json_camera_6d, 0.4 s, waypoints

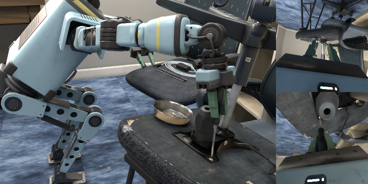R 224 55 851, 12 98 14, 80 -18 57, 26. L 47 -126 1427, 29 81 -51, 94 -14 31, 40. Camera 1227, 1 -90 -44
{"right": {"position": [0.224, 0.055, 0.851], "rotation": [-0.587, -0.047, 0.808, 0.801, -0.177, 0.572], "gripper": 0.026}, "left": {"position": [0.047, -0.126, 1.427], "rotation": [-0.177, 0.568, 0.804, 0.942, -0.140, 0.306], "gripper": 0.040}}

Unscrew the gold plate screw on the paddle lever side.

{"right": {"position": [0.224, 0.084, 0.859], "rotation": [-0.769, -0.015, 0.640, 0.623, -0.247, 0.743], "gripper": 0.000}, "left": {"position": [0.049, -0.124, 1.425], "rotation": [-0.180, 0.565, 0.805, 0.941, -0.138, 0.307], "gripper": 0.040}}
